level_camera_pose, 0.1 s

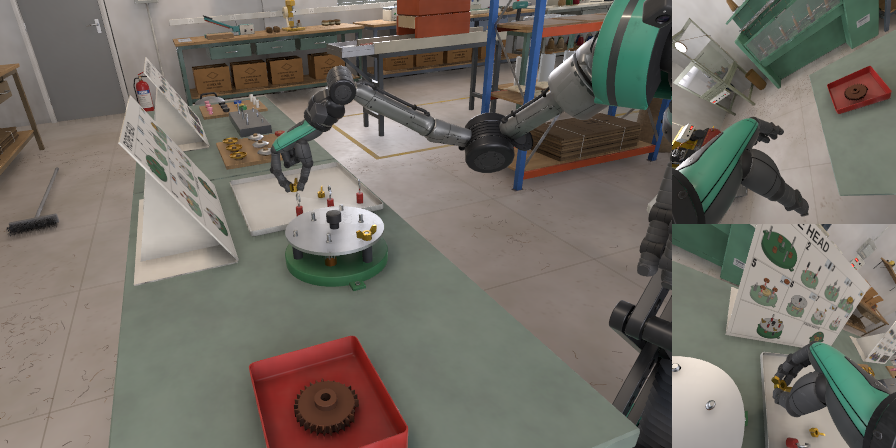R -108 359 887, -1 100 1, -98 -1 21, 9, tips 15 34 124, 24 56 125, 5 59 125, -10 43 56, -22 42 51. L 279 205 339, 0 100 0, 77 0 63, 96, tips 15 12 123, 21 -106 124, 4 -106 125, -13 -107 122, -28 -104 102. Camera 468, -3 46 89, 100 6 0
R473590472499600501402499521009t500500500i500500500m500500500r500500500l500500500 L570551335500600500577500563096t500500500i500500500m500500500r500500500l500500500

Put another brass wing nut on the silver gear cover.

R474589458500600500401500514000t501511497i499496499m500493497
